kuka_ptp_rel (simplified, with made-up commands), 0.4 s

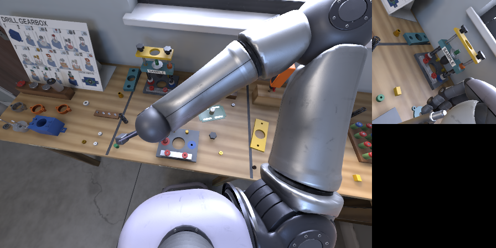R joints 129 16 69 135 76 73 -61, 344 59 186, 0 0 -100, 100 4 0, 7, tips 12 28 105, 20 49 105, 5 48 105, -8 34 55. Torso joints 814. Base. Head -6 63. Camera 113 -7 617, 45 -5 -89, -10 -99 0

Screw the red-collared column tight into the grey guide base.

PTP_REL {A1 -0.01, A2 -0.59, A3 0.14, A4 -0.47, A5 0.65, A6 0.59, A7 0.95}
GRIP(0.0)
SET_thumb({thumb_x 1.4, thumb_y 9.0, thumb_z -4.1})
SET_index({index_x -1.2, index_y -6.0, index_z -2.4})
SET_middle({middle_x -0.5, middle_y -4.5, middle_z -1.6})
SET_ring({ring_x 0.0, ring_y 0.0, ring_z -3.0})
